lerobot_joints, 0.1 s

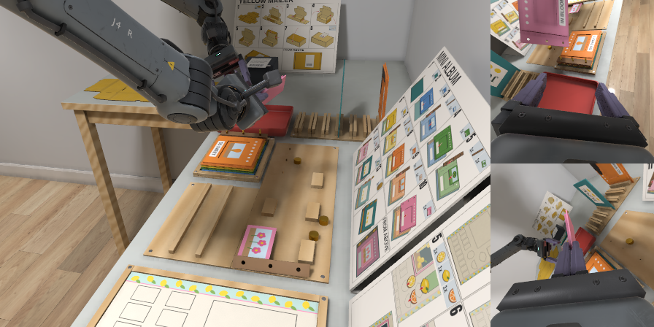R joints -40 39 -15 101 -8 28 -122, 276 -214 182, 72 65 -25, 33 -64 -69, 5. L joints 16 29 -48 71 -59 8 143, 324 57 107, -14 -82 -55, -82 41 -40, 94. Torso joints 773. Base. Camera -50 -876 463, 34 79 -52, 90 -43 -5
{"right_j1.pos": -40.3, "right_j2.pos": 39.3, "right_j3.pos": -15.5, "right_j4.pos": 100.7, "right_j5.pos": -8.2, "right_j6.pos": 28.0, "right_j7.pos": -122.2, "right_grip.pos": 5, "left_j1.pos": 15.9, "left_j2.pos": 29.3, "left_j3.pos": -48.3, "left_j4.pos": 70.6, "left_j5.pos": -59.1, "left_j6.pos": 8.4, "left_j7.pos": 143.5, "left_grip.pos": 100, "t1.pos": 772.5, "forward.pos": 0.0, "left.pos": 0.0, "turn_left.pos": 0.0}

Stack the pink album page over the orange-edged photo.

{"right_j1.pos": -40.9, "right_j2.pos": 34.6, "right_j3.pos": -15.7, "right_j4.pos": 96.8, "right_j5.pos": -7.7, "right_j6.pos": 32.5, "right_j7.pos": -117.9, "right_grip.pos": 0, "left_j1.pos": 15.9, "left_j2.pos": 29.3, "left_j3.pos": -48.2, "left_j4.pos": 70.7, "left_j5.pos": -59.1, "left_j6.pos": 8.4, "left_j7.pos": 143.5, "left_grip.pos": 100, "t1.pos": 772.5, "forward.pos": 0.0, "left.pos": -0.1, "turn_left.pos": 0.0}
